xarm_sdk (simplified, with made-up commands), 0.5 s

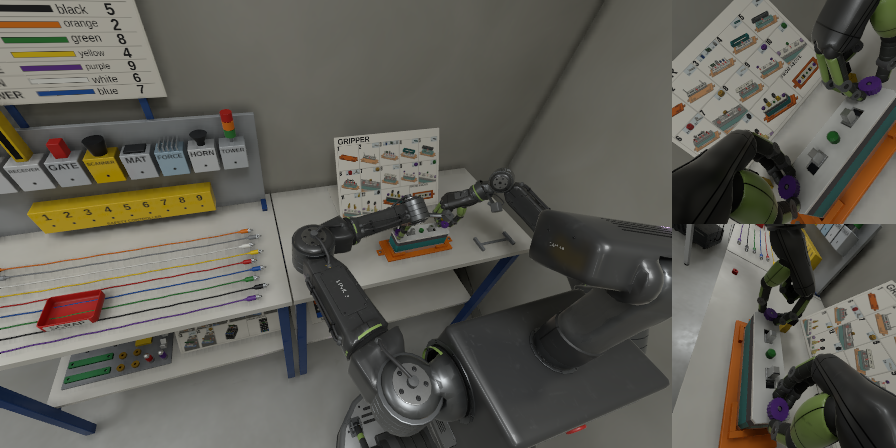R 519 -221 98, -2 0 -100, 49 87 -1, 18, tips 14 30 125, 24 64 126, 6 62 125, -10 41 57, -21 41 52. L 519 -47 97, 0 0 -100, -95 32 0, 19, tips 14 -28 124, 24 -63 125, 6 -62 125, -10 -41 58, -22 -41 53. Base. Camera -40 387 815, 65 -24 -72, -29 -96 7
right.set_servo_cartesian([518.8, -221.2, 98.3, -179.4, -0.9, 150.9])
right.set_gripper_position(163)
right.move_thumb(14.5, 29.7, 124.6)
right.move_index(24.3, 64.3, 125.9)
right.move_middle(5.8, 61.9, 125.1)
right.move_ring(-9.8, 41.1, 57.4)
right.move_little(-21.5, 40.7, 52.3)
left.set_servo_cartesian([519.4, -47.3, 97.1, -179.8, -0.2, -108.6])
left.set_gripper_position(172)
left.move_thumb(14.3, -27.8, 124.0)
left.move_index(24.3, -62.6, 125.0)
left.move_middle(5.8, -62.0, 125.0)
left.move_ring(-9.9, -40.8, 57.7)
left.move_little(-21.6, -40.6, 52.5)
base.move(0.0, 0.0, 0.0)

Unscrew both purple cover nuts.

right.set_servo_cartesian([518.1, -220.1, 98.7, -180.2, -1.0, 185.1])
right.set_gripper_position(173)
right.move_thumb(14.6, 27.6, 124.5)
right.move_index(24.2, 66.3, 126.0)
right.move_middle(5.8, 63.2, 124.8)
right.move_ring(-9.7, 41.3, 57.5)
right.move_little(-21.7, 41.2, 52.4)
left.set_servo_cartesian([519.7, -48.2, 98.0, -179.9, -0.2, -75.0])
left.set_gripper_position(181)
left.move_thumb(14.8, -26.1, 124.1)
left.move_index(24.1, -64.4, 125.0)
left.move_middle(5.8, -64.0, 125.0)
left.move_ring(-9.9, -40.5, 57.6)
left.move_little(-21.4, -41.1, 51.5)
base.move(0.0, -0.1, 0.0)
